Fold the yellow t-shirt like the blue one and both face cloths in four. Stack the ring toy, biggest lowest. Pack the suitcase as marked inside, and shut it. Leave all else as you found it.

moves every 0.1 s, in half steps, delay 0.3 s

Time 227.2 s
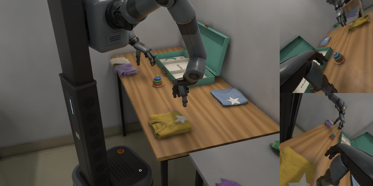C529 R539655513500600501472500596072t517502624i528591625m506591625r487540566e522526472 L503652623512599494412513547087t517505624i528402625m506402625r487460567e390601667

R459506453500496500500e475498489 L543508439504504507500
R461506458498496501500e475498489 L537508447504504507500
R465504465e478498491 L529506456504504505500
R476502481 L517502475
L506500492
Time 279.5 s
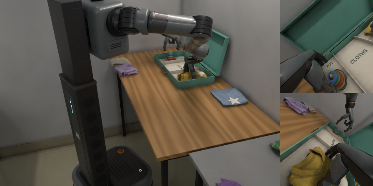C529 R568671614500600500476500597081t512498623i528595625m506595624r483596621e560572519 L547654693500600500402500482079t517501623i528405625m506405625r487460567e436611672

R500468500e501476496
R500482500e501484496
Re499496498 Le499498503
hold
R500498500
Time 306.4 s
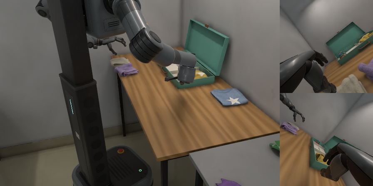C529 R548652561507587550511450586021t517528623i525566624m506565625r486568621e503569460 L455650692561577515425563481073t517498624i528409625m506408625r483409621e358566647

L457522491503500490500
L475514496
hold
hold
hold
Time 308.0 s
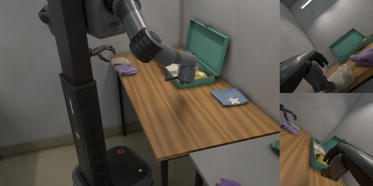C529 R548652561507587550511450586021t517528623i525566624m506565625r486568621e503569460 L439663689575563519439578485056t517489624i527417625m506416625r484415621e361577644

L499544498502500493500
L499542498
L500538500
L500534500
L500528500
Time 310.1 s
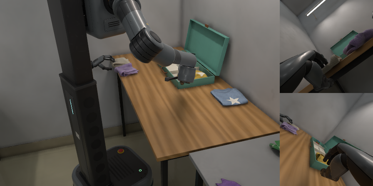C529 R548652561507587550511450586021t517528623i525566624m506565625r486568621e503569460 L439679689583553521449585487041t517481624i526423625m506423625r485425621e379597642

L503494501t500496500i499505500m500506499r501506500
L503496501t500496500i499505500m500506499r501506500
L503496501t500496500i499506500m500506500r501506500
L503494501t500496500i499506500m500506500r501507499
L503494501t499496500i499506500m500506500r501507499
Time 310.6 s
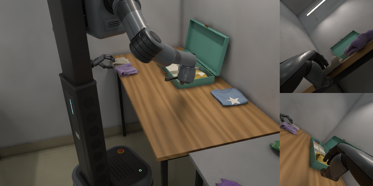C529 R548652561507587550512450586021t517528623i525566624m506565625r486568621e503569460 L440677689582553521449585487029t517475624i526429625m506431625r486432621e378595642

L503496501t499495500i499507500m500507499r501506499
L503496501t500495500i499507499m500507499r501506500
Lt500495500i499508499m500507499r500505500
Lt500494499i499508499m500507499r501506500
Lt500494499m500507499r501506499
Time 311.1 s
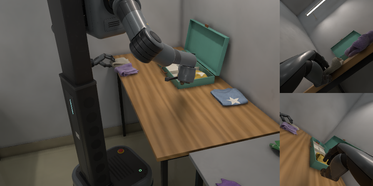C529 R548652561507587550512450586021t517528623i525566624m506565625r486568621e503569460 L441675689582553521449585487016t517470624i525437625m506438625r486440621e376594642

Lt501496500i500504499m500503499r501506499
L500502500t502483495i499511496m500507497r500506499
Lt504469487i498520492m500511494
Lt506460479i498526488m500515492
Lt506462480r501508496
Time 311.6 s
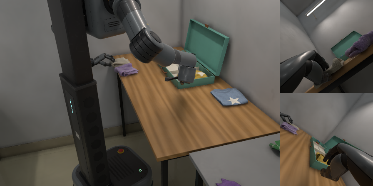C529 R548652561507587550511450586021t517528623i525566624m506565625r486568621e503569460 L441675689583553521449585487009t516467625i525441626m506441626r487446622e376594642

hold
hold
Lm500515493r500505498
hold
L498496501
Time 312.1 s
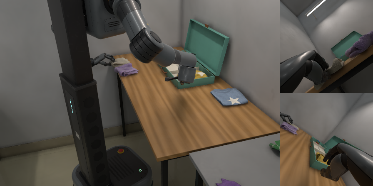C529 R548652561507587550512450586021t517528623i525566624m506565625r486568621e503569460 L442674690583552521449585488004t516463623i524442626m506442626r487450621e376594642

L498482501497500505500t506463480
L500470500
L503458501497500505500e461454509
L510452503498500507500r500502499
L516448503499500509500r500502499
L522446503497500510500
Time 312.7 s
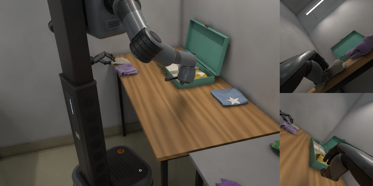C529 R548652561507587550512450586021t517528623i525566624m506565625r486568621e503569460 L441671690581554520447584487004t516463623i524442626m506442626r487453620e371590642

L529444505498500511500m500515493
L534446506498500511500
L535448505499500509500
L539454502498500507500
L540458499498500507500i498525488
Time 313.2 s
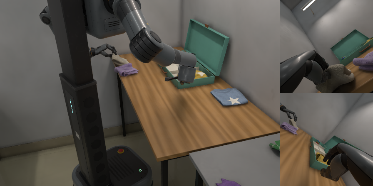C529 R548652561507587550511450586021t517528623i525566624m506565625r486568621e503569460 L446658690576562519440579485004t516463623i524443625m506442626r488454619e361575644

L539462497498500507500
L539466497497500505500
L537472498499502504500t506462480m500515493
L533478497499500504500
L523484499499500504500
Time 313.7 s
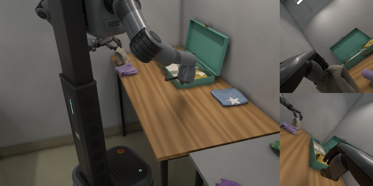C529 R548652561507587550512450586021t517528623i525566624m506565625r486568621e503569460 L457646690571568518434573483004t516463623i524443625m506442626r488455619e357568644

L510492499
hold
hold
hold
hold
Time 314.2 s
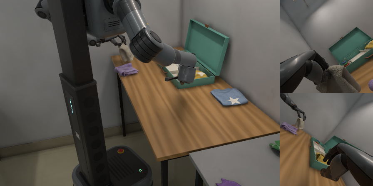C529 R548652561507587550512450586021t517528623i525566624m506565625r486568621e503569460 L464640690568571517431571483004t516463623i524443625m506443626r488455619e357567644

hold
hold
hold
hold
hold
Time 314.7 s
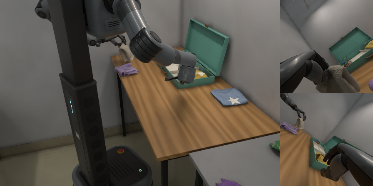C529 R548652561507587550511450586021t517528623i525566624m506565625r486568621e503569460 L464640690569571517431571483004t516463623i524443625m506443626r488455619e357567644

hold
L513492489
L527484480499500503500
L533478474499500504500
L537478473499500504500
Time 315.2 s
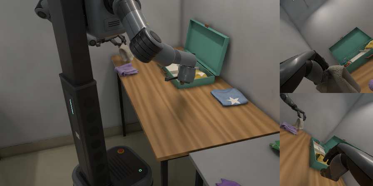C529 R548652561507587550511450586021t517528623i525566624m506565625r486568621e503569460 L464640690569571517431571483004t516463623i524443625m506443626r488455619e357567644

L543476471499500504500i498525488
L547476469499500504500
L550476468499500504500
L552478467497500505500
L555480464497502505500
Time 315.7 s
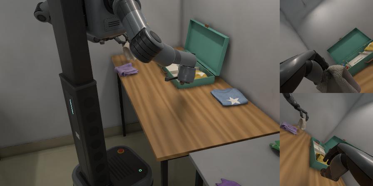C529 R548652561507587550512450586021t517528623i525566624m506565625r486568621e503569460 L473636683566573517429568482004t516463623i524443625m506443626r488455619e356572638

L559484463497502505500
L563486462499500504500
L567488460499500504500
L570490457499500504500e568568439
L572492457497500505500e577564440
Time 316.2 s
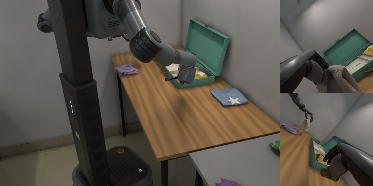C529 R548652561507587550511450586021t517528623i525566624m506565625r486568621e503569460 L487631674563576516426565481004t516463624i524443625m506443626r488455619e362586627

L574492458497502505500e581554445
L578492461500502506500e585546457
L578494467500500506500e576536476
L577496472497500505500e571530499
L576498481497500505500e565526518
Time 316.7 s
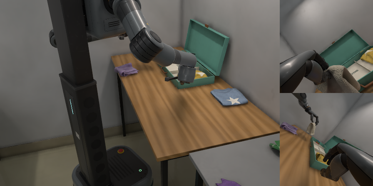C529 R548652561507587550512450586021t517528623i525566624m506565625r486568621e503569460 L506628662559579515423561480004t516464624i524443625m506443626r488455619e381603610

L576498489499500504500e563522531
L577500495499500504500e562518540
L578502499499502504500e565514548
L577504501499502504500e562510553
L573506505499500504500e559504556
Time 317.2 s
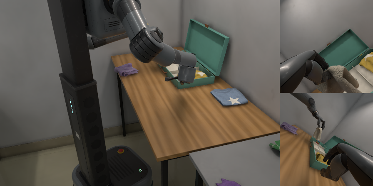C529 R548652561507587550512450586021t517528623i525566624m506565625r486568621e503569460 L527628656555582514420557480004t516464624i524443625m506443626r488455619e400612611

L569508510499500504500e556500559
L563508512499500503500e552494560
L557512512499500503500e545490557
L551516514499500503500e545486552
L547520514499500503500e544488536
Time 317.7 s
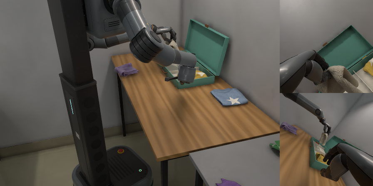C529 R548652561507587550512450586021t517528623i525566624m506565625r486568621e503569460 L547629657552585513418553480004t516464624i524444625m506443626r488455619e417614625

L544522511499500503500e543490526
L541522507499500503500e539490523
L535520509e535490516
L519512506501500502500e521494506
L504504501
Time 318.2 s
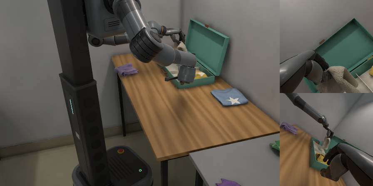C529 R548652561507587550511450586021t517528623i525566624m506565625r486568621e503569460 L561634660549586512417551479004t516464624i524444625m506443626r488455619e430611636

hold
hold
hold
hold
hold
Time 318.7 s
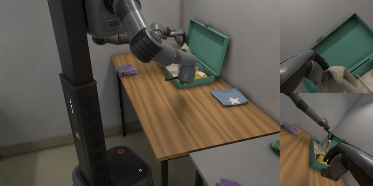C529 R548652561507587550512450586021t517528623i525566624m506565625r486568621e503569460 L566637661548587512416550479004t516464624i524444625m506443626r488455619e434609638

hold
hold
hold
hold
hold
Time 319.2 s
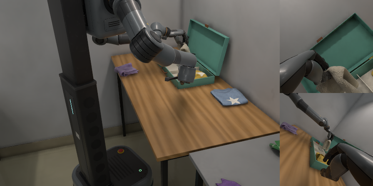C529 R548652561507587550512450586021t517528623i525566624m506565625r486568621e503569460 L566637661548587512416550479004t516464624i524444625m506443626r488455619e434609638

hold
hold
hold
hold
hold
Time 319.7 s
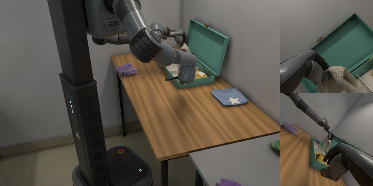C529 R548652561507587550512450586021t517528623i525566624m506565625r486568621e503569460 L566637661548587512416550479004t516464624i524444625m506443626r488455619e434609638

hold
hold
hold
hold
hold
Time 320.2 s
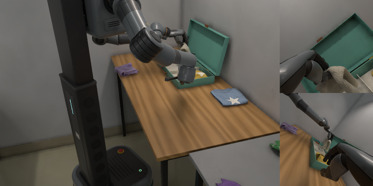C529 R548652561507587550512450586021t517528623i525566624m506565625r486568621e503569460 L566637661548587512416550479004t516464624i524444625m506443626r488455619e434609638

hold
L503510503
L508520504e507496508
L512524504e511494513
L515526508
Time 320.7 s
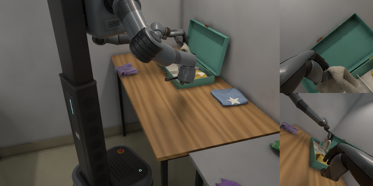C529 R548652561507587550512450586021t517528623i525566624m506565625r486568621e503569460 L566637661548587512416550479004t516464624i524444625m506443626r488455619e434609638

L518526509
L519524506
L518520504
L518514504
L510508503
